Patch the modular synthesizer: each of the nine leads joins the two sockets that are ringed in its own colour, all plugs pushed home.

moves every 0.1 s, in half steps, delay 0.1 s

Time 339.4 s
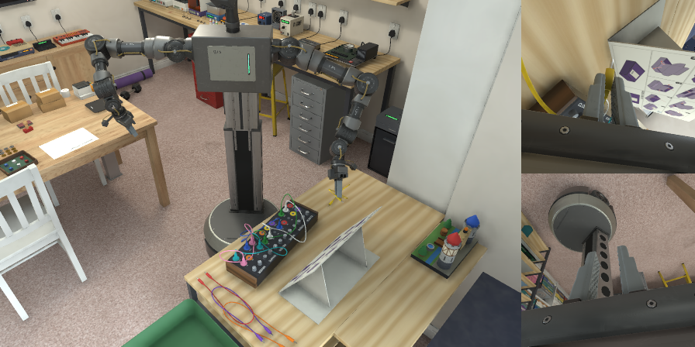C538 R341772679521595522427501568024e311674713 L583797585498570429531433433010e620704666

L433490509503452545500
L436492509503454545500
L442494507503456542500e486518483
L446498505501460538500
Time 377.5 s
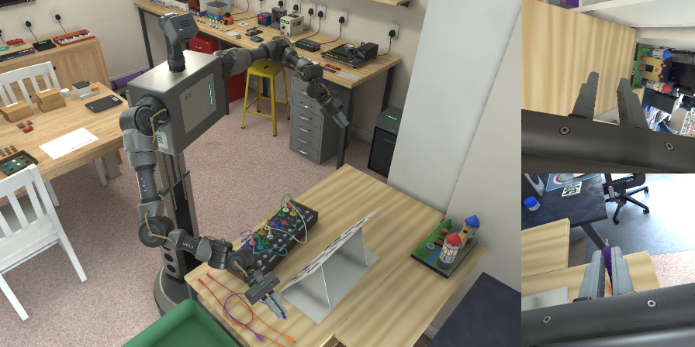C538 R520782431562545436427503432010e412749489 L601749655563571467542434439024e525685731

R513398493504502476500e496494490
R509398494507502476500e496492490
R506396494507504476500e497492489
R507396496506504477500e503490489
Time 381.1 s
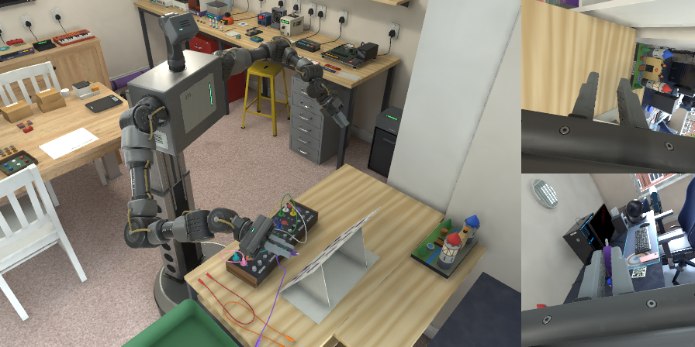C538 R522699425588498452453522414010e407732472 L601749655563571467542434439024e525685731

R504444501490490493500
R506450503497494494500
R510454504500496494500
R513456507500496494500
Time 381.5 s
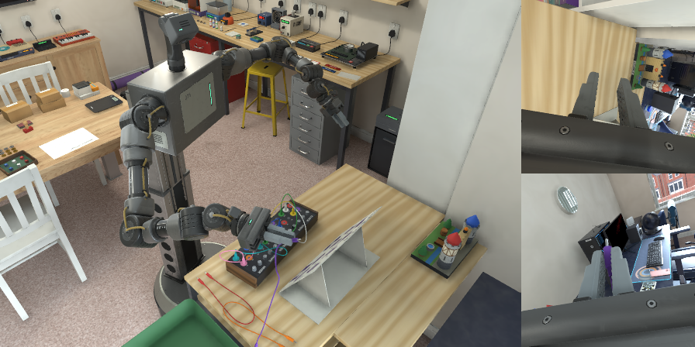C538 R523689425590493457459520411010e409728469 L601749655563571467542434439024e525685731

R517460511501494496500
R520464511503496494500
R521470513506498494500e535498504
R523480514507502496500
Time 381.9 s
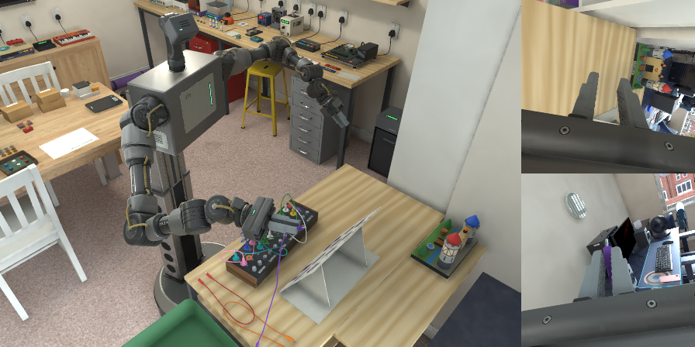C538 R527681427591490459462523410010e415726468 L601749655563571467542434439024e525685731

R524486513509506497500
R525492514511506497500
R524496516511506497500
R524498516510506499500
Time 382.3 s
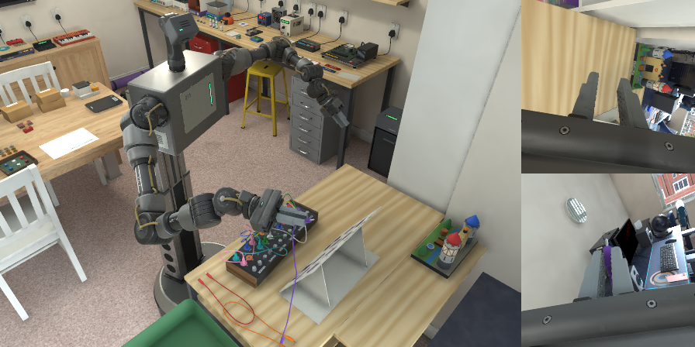C538 R532678430589491456460530413010e422726471 L601749655563571467543434439024e525685731

R525498514509506497500
R525500514509506497500
R523502514509506497500
R518500513509504497500
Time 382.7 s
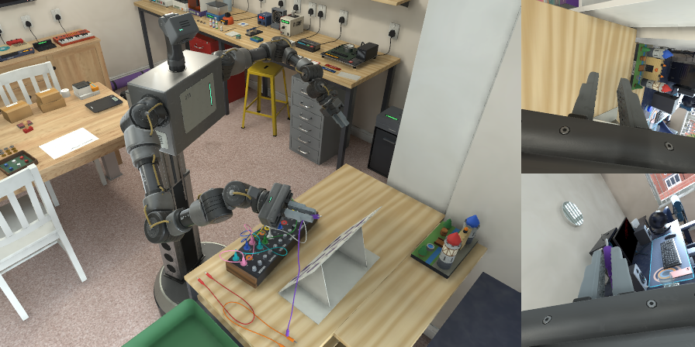C538 R538678434587493451457537418010e429727474 L601749655563571467543434439024e525685731

hold
R501500501
hold
hold
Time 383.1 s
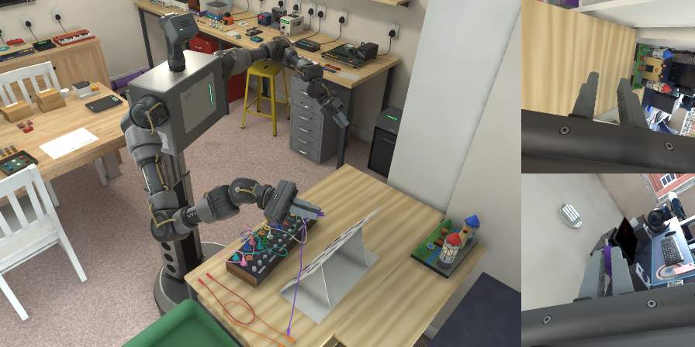C538 R539678435586493450456539419010e431728475 L601749655563571467542434439024e525685731

hold
hold
hold
R500498500
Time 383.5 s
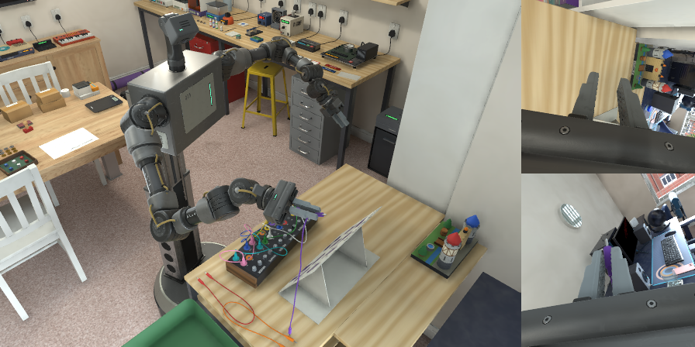C538 R539678435587493450456539419010e430728475 L601749655563571467543434439024e525685731

hold
hold
hold
hold
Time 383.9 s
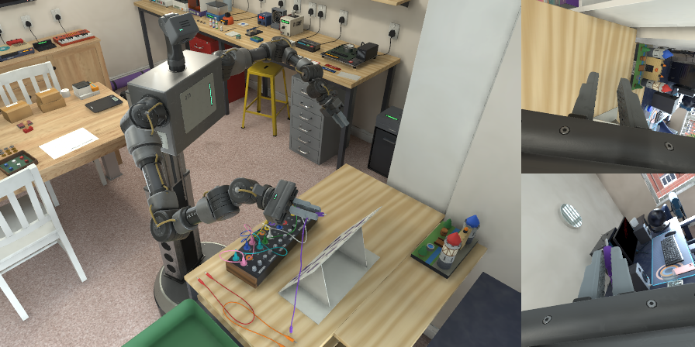C538 R539678435587493450456539419010e431728475 L601749655563571467542434439024e525685731

hold
hold
hold
hold
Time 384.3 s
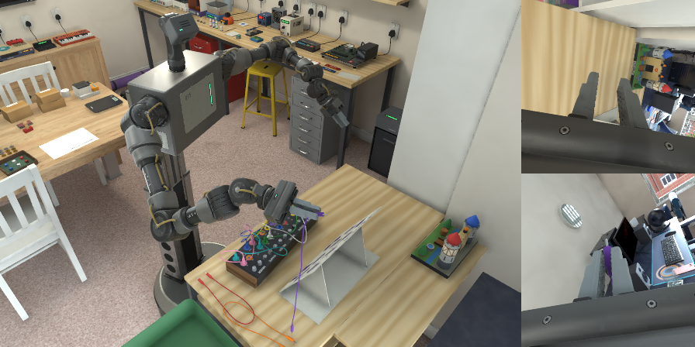C538 R539678435587493450456539419010e431728475 L601749655563571467543434439024e525685731

hold
hold
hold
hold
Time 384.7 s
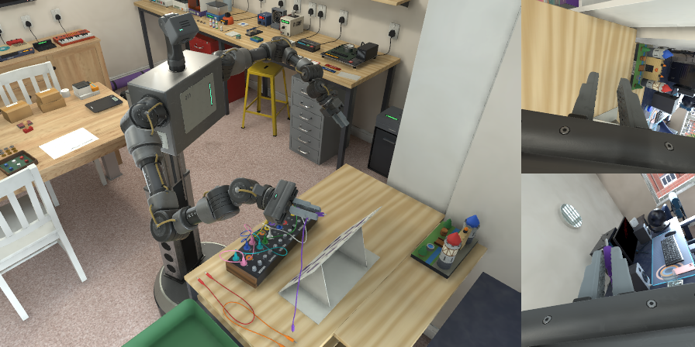C538 R539678435587493450456539419010e431728475 L601749655563571467542434439024e525685731

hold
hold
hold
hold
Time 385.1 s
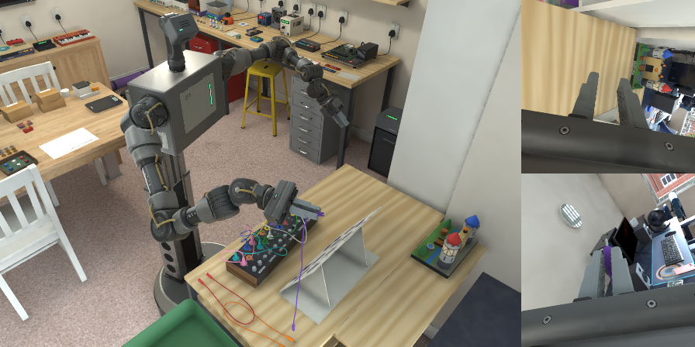C538 R539678435587493450456539419010e431728475 L601749655563571467542434439024e525685731

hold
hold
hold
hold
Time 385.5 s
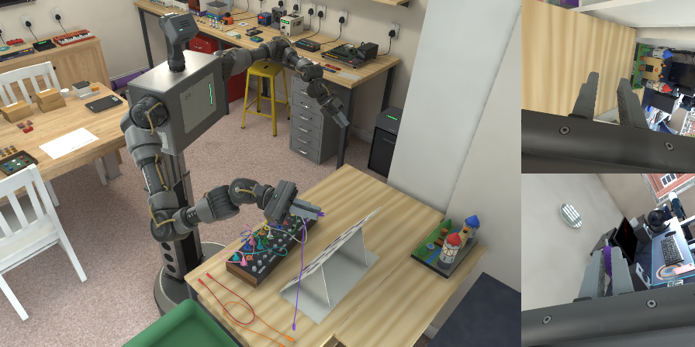C538 R539678435587493450456539419010e431728475 L601749655563571467542434439024e525685731

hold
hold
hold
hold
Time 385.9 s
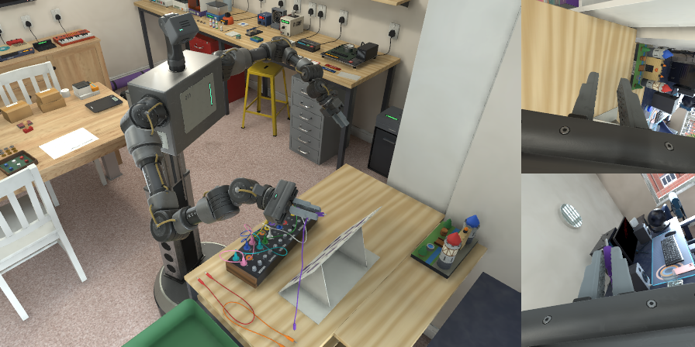C538 R539678435587493450456539419010e431728475 L601749655563571467542434439024e525685731

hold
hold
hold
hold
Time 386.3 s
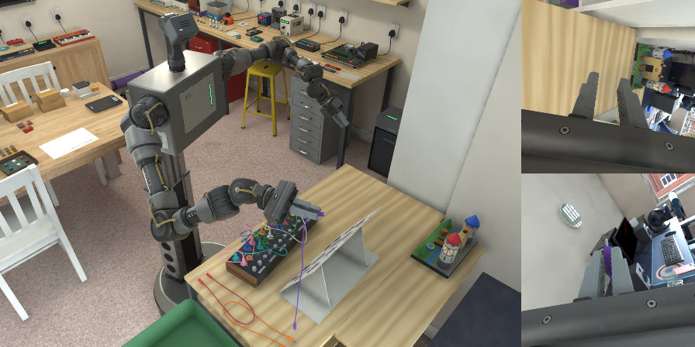C538 R539678435587493450456539419010e431728475 L601749655563571467542434439024e525685731

R491502508
R483504517501500501500
R479506521
R477506522
